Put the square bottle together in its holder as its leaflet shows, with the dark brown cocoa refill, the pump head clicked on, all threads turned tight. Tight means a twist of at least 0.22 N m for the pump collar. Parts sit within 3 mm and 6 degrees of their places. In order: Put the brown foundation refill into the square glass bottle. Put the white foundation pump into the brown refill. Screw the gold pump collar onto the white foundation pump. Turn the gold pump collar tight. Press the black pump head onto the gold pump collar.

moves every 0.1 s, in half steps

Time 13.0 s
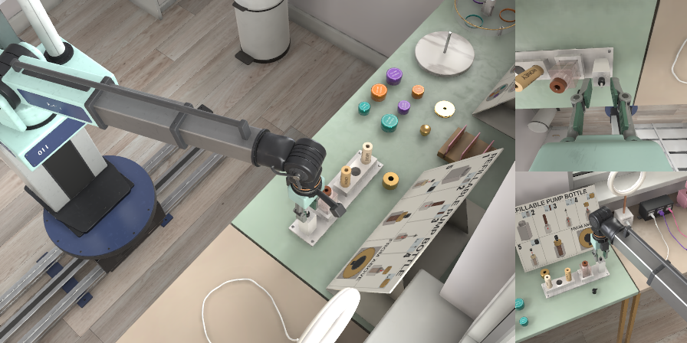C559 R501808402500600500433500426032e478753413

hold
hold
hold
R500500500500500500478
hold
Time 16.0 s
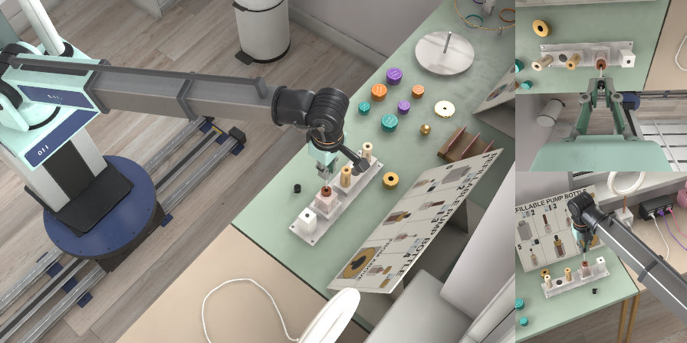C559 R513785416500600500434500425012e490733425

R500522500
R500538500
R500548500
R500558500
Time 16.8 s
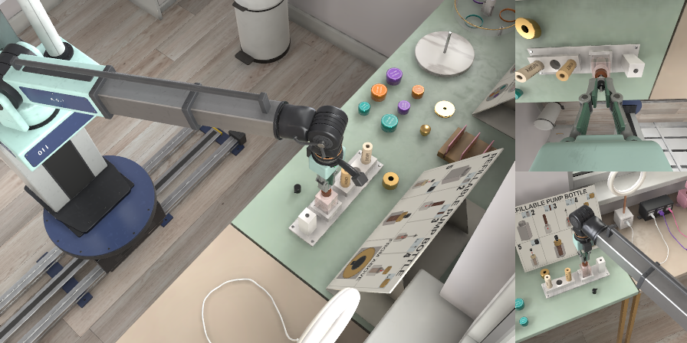C559 R513800416500600500434500425012e490747425

R500532500
R500520500
hold
hold
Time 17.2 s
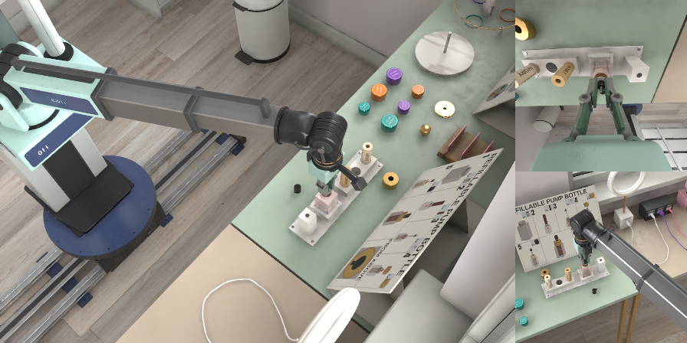C559 R513804416500600500434500425012e490751425

hold
R500502500500500500540
R500502500500500500540
R500500500500500500540
R500500500500500500538
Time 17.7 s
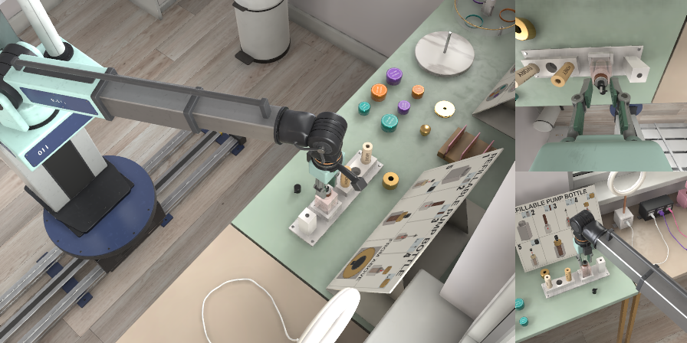C559 R513805416500600500434500425042e490751425

hold
hold
R500488500
R503464501500498500500
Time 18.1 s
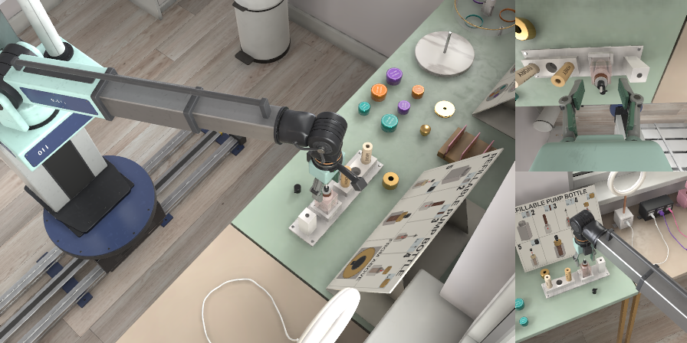C559 R513804416500600500434500425058e490751425

R520448508500492500500
R550446520500484500500
R578472531500480500500
R597506537501478502500
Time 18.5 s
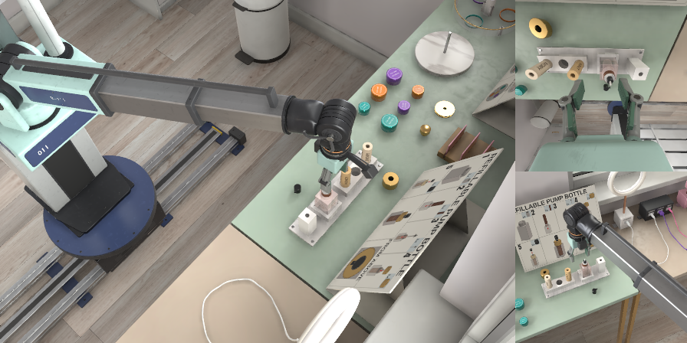C559 R520796419500600500439500421058e496743427

R604536540501478502500
R609550541500478500500
R608554543500480500500
R608552543499480498500
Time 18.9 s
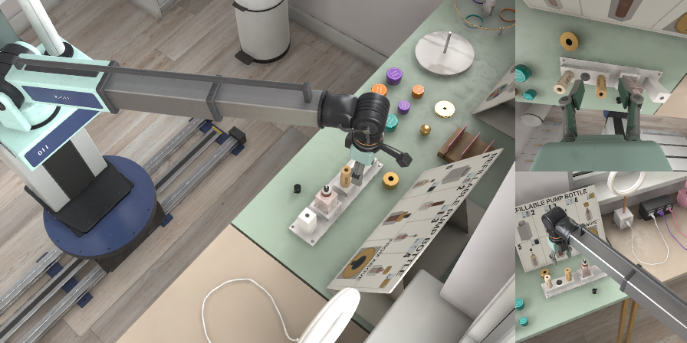C559 R536802425500600500449500414058e514749433

R602558539500480500500
R590562535500480500500
R567564526500484500500
R540562517
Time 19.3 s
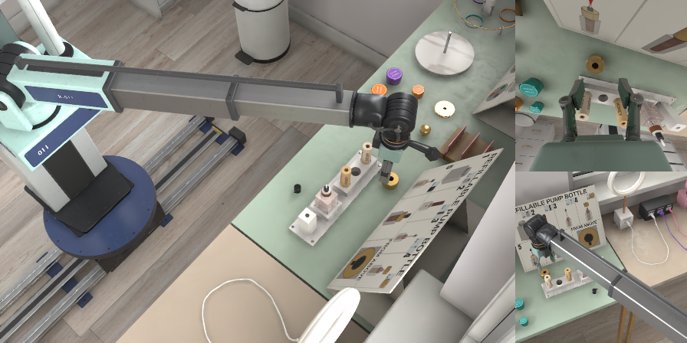C559 R554814432499600500460499408058e530759439

R518546508501494497500
R504528500
hold
R499500498500500500500
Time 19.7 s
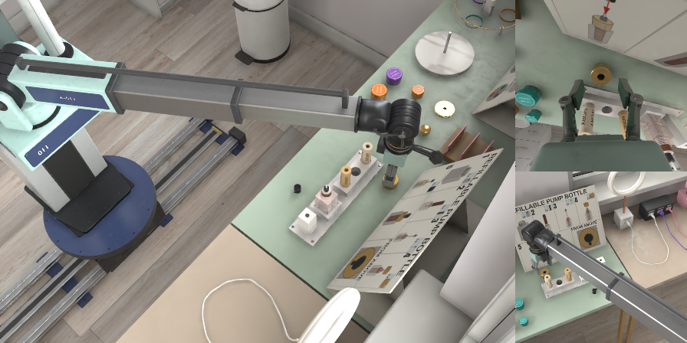C559 R556820433500600500463500407058e532764439

hold
hold
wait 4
R501516502
R501530502
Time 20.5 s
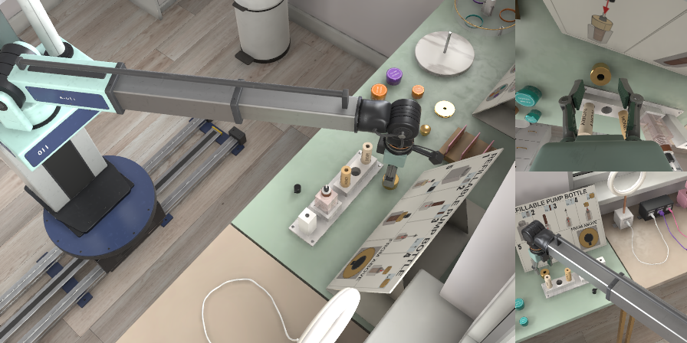C559 R556821433500600500463500407058e532764439

R501542502
R500542500
R500538500
R500532500
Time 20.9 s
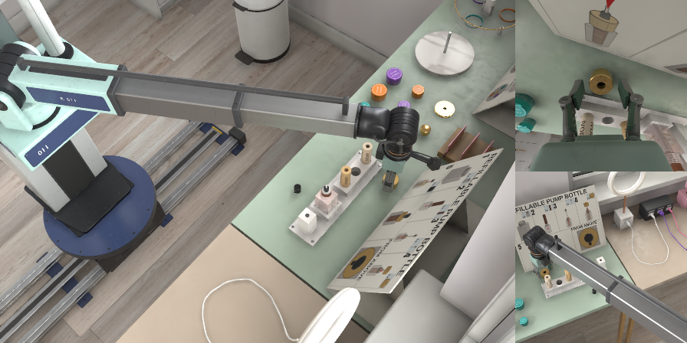C559 R556828433500600500463500407058e532771439

R500520500
hold
hold
hold
R500500500500500500479
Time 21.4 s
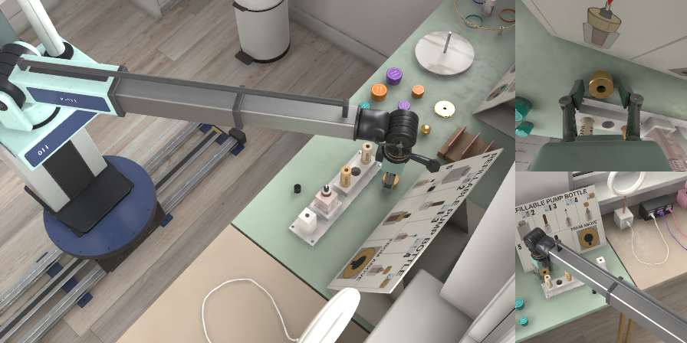C559 R556830433500600500463500407058e532773439

hold
hold
hold
R500496500500498500500
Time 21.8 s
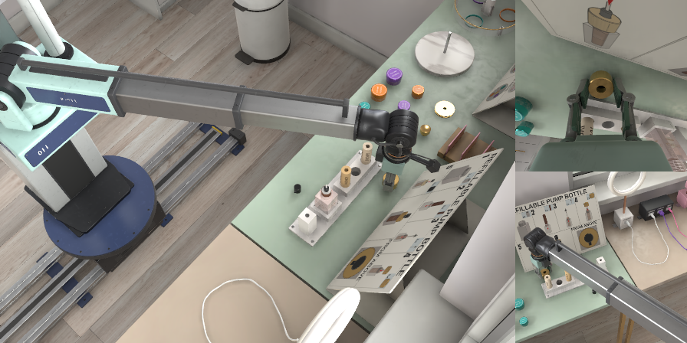C559 R556830433500600500463500407040e532773439

R497472499500486500500
R492444496500472500495
R478416491500454500500
R463406486500440500500
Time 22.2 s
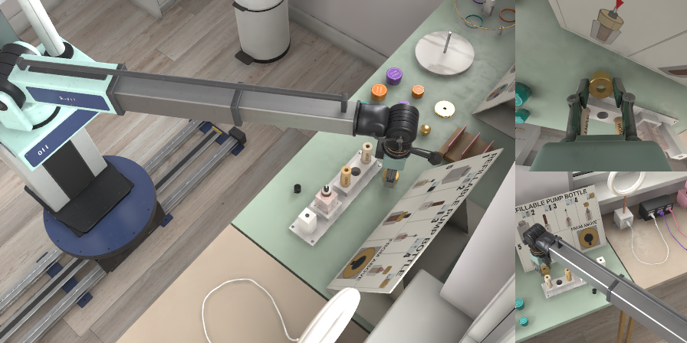C559 R555822433500600500476500403040e531766439

R455420482500422500500
R451440482500410500500
R445456478500400500500
R435458473500398500500
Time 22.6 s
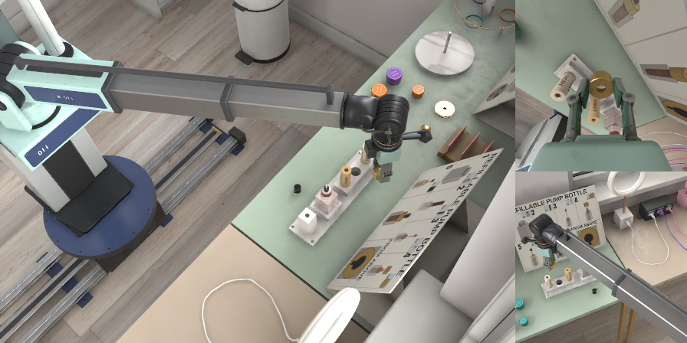C559 R547810430500600500526500403040e523755436

R425454470500398500500
R421454470500398500500
R421454470498398501500
R418454468498396501500
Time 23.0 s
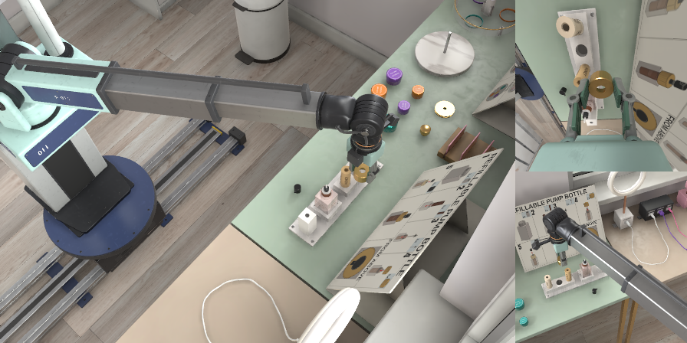C559 R534802424500600500577500436040e510748432

R420456468500396500500
R421456470501398502500
R430460472501400502500
R440470475500406500500
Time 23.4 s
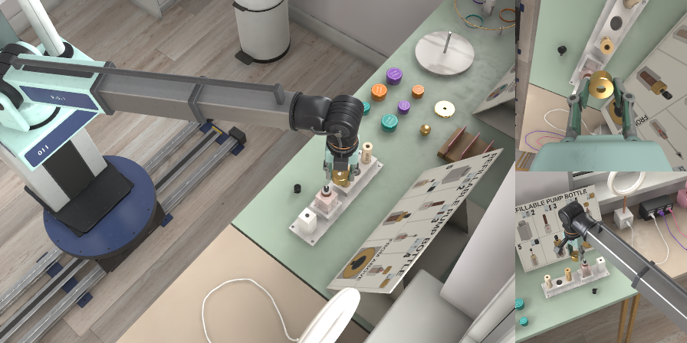C559 R520794419500600500600500492040e497742427

R455494482500424500500
R467514486500446500500
R480522492
R492514496500488500500
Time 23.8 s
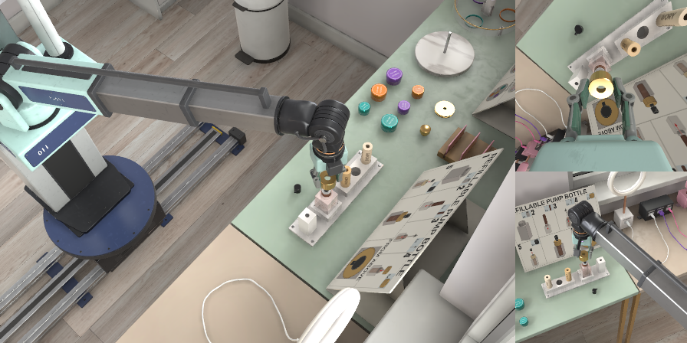C559 R513795416500600500596500529040e490742425

hold
hold
hold
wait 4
R500510500
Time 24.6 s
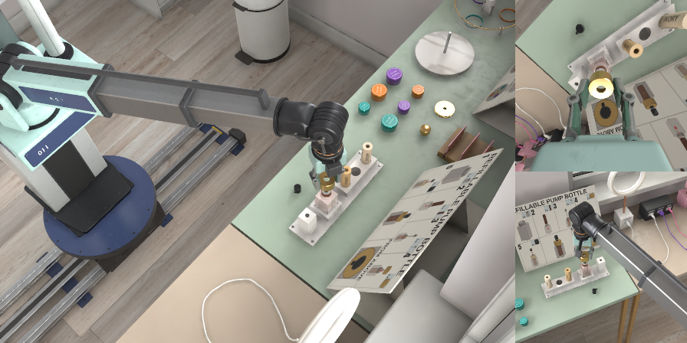C559 R513796416500600500595500531040e490743425

R500522500
R500536500
R500544500
R500544500
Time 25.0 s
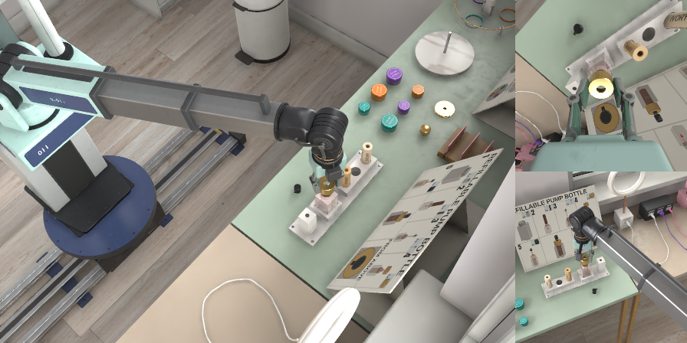C559 R513802416500600500595500531040e490747425

R500538500
R500530500
R500524500500502500500
R500514500500518500500
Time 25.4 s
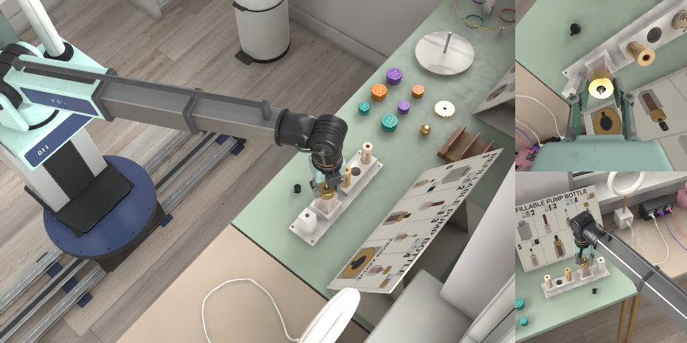C559 R513807416500600500595500530040e490753425

R500506500500542500500
R500502500500580500500
R500502500500610500500
R500502500500630500500
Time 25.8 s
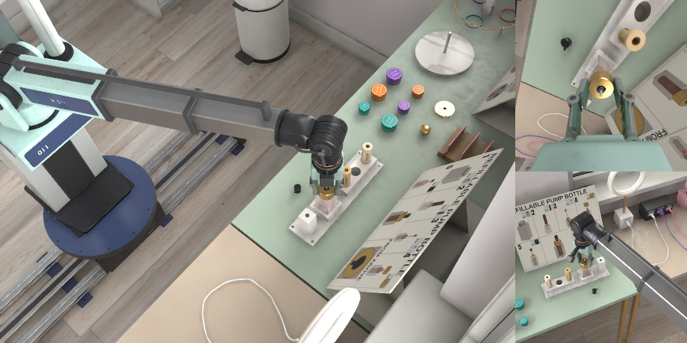C559 R513807416500600500598500482040e490753425

R500502500500638500500
R500502500500640500500
R500502500500640500500
R500502500500638500500
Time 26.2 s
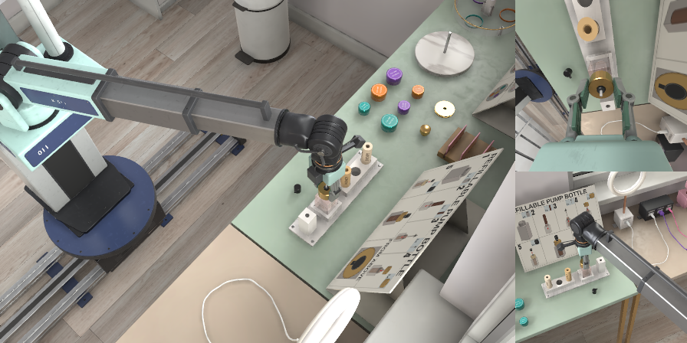C559 R513807416500600500553500415040e490753425

R500502500500638500500
R500502500500638500500
R500502500500638500500
R499502498500638500500
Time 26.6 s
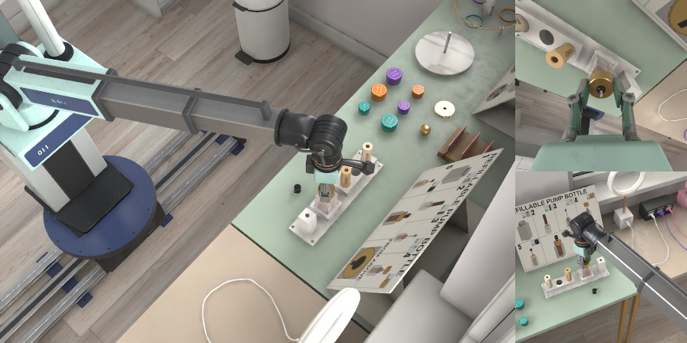C559 R513807416500600500474500404040e490753425

R499502498500640500500
R499502498500640500500
R500502500500640500500
R500502500500638500500
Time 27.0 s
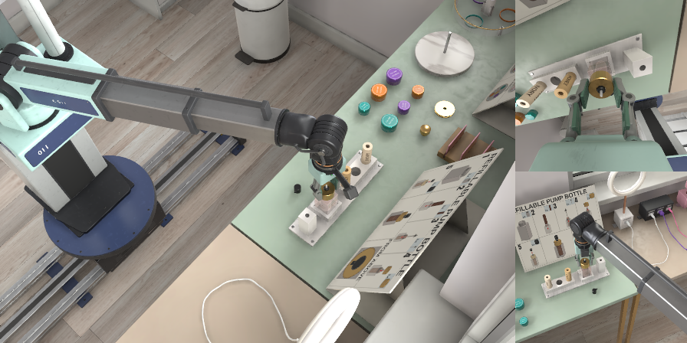C559 R513807416500600500416500446040e490753425

R500502500500638500500
R500502500500638500500
R500502500500640500500
R500502500500640500500
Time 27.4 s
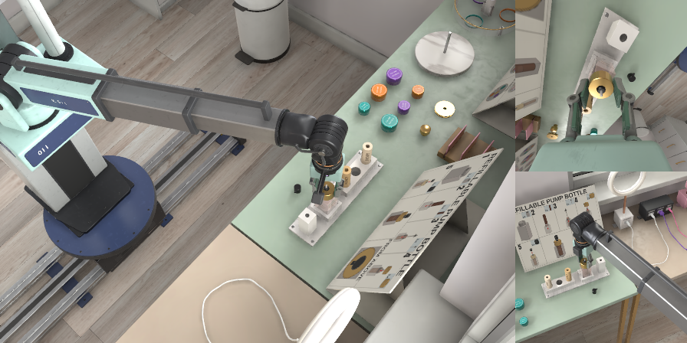C559 R513807416500600500406500535040e490753425

R500502500500640500500
R499502498500638500500
R499502498500638500500
R500502500500638500500
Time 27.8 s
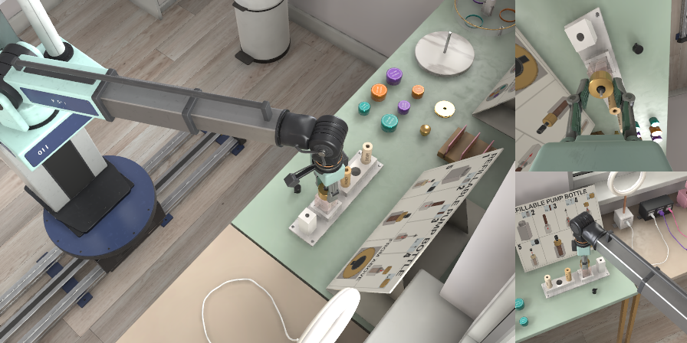C559 R513807416500600500463500593040e490753425

R500502500500632500500
R500502500500594500500
hold
hold
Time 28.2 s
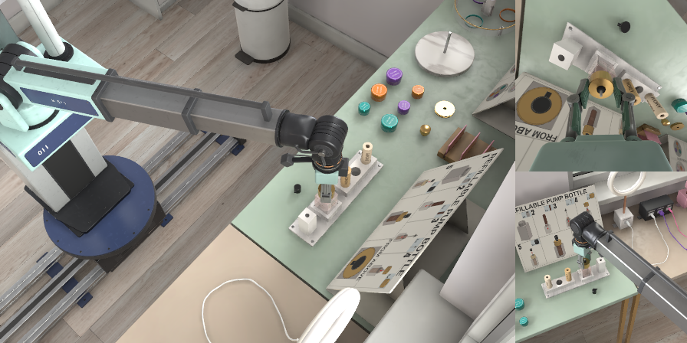C559 R513807416500600500513500599040e490753425

hold
hold
R500502500500500500510
R500502500500492500509
R500502500500454500500
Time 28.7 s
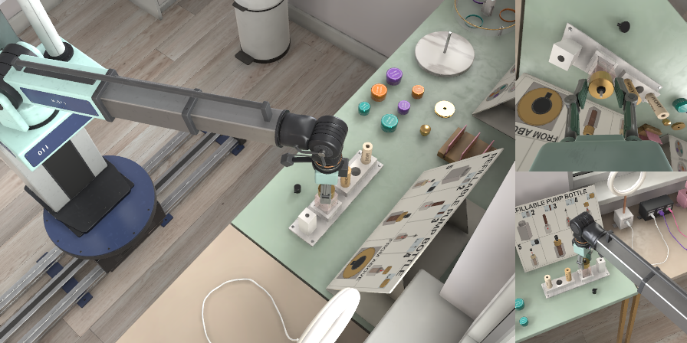C559 R513808416500600500513500599050e490754425

R500498500500414500500
R500498500500384500500
R500498500500374500500
R500500500500370500500
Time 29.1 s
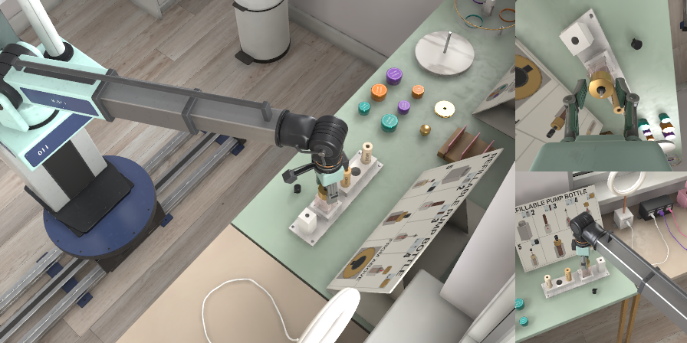C559 R513808416500600500456500590049e490753425

R500500500500370500500
R500500500500370500500
R500500500500370500500
R500500500500370500500
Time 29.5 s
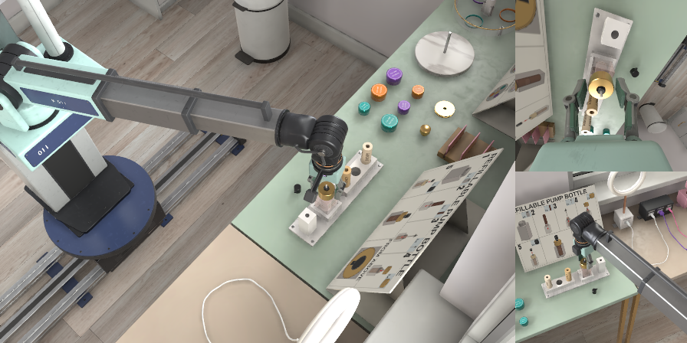C559 R513808416500600500409500542049e490753425

R500500500500370500500
R500500500500372500500
R500500500500372500500
R500500500500372500500
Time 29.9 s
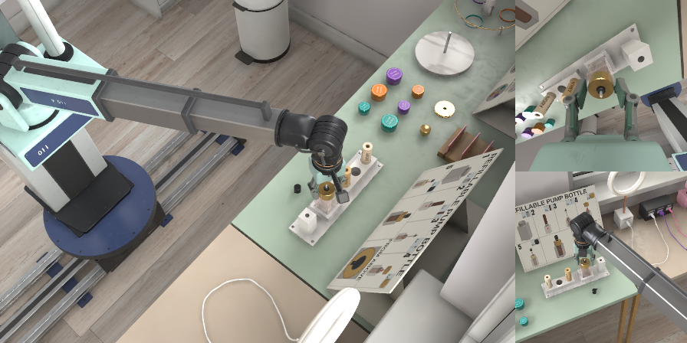C559 R513808416500600500409500457049e490753425

R500500500500370500500
R500500500500370500500
R500500500500370500500
R500500500500370500500
